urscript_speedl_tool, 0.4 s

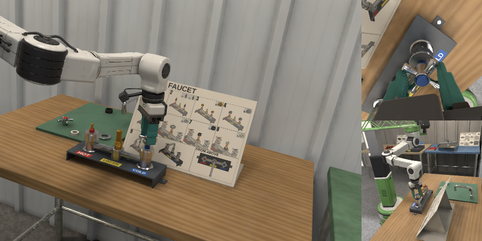R -37 467 1044, 1 100 0, 42 0 -91, 44. Base. Camera 606, 5 35 93, 99 -14 0

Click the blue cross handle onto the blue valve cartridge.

speedl(in_tool([-0.002, 0.000, 0.026, 0.00, 0.00, 0.00]), a=5)
rq_move(164)
set_base([0.000, 0.000, 0.000])
